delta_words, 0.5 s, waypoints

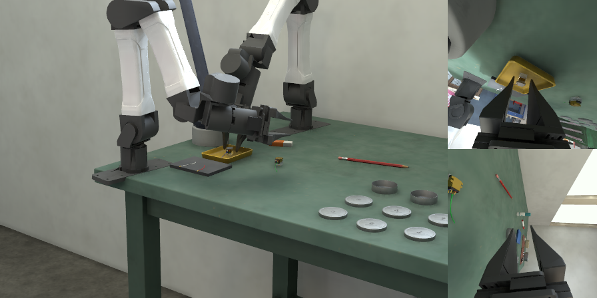R 143 408 1649, 97 18 18, 15 -97 19, 30. L 20 499 1812, -29 84 -46, 94 15 -32, 30. Camera 522, 0 27 96, 100 0 0

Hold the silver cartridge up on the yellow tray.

R right 0 tipaway 0 L right 6 up 64 away 12
